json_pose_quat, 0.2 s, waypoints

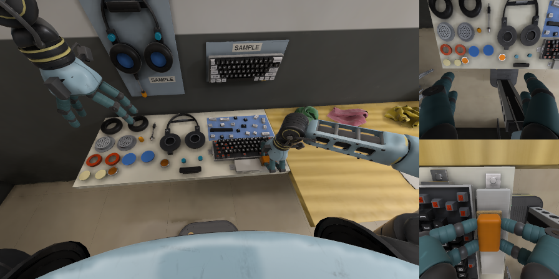R 367 -269 22, 0 1 -100, -100 0 0, 26, tips 19 -21 107, 19 21 108, -19 21 108, -19 -21 108. L 395 240 302, 0 0 -100, 0 -100 0, 112, tips 19 66 131, 19 -66 131, -19 -66 131, -19 66 131. Camera 124 -4 557, 57 -5 -82, -8 -100 0
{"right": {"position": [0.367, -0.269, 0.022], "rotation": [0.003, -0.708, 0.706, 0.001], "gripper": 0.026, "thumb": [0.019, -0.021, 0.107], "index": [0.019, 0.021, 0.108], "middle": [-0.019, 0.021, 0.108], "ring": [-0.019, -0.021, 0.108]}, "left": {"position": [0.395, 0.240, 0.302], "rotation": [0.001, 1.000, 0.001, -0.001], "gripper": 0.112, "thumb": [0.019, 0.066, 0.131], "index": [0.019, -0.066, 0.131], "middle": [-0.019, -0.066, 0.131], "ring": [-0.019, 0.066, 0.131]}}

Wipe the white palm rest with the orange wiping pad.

{"right": {"position": [0.363, -0.294, 0.018], "rotation": [0.003, -0.703, 0.711, 0.002], "gripper": 0.011, "thumb": [0.019, -0.012, 0.102], "index": [0.019, 0.006, 0.098], "middle": [-0.019, 0.006, 0.098], "ring": [-0.019, -0.006, 0.098]}, "left": {"position": [0.396, 0.240, 0.302]}}
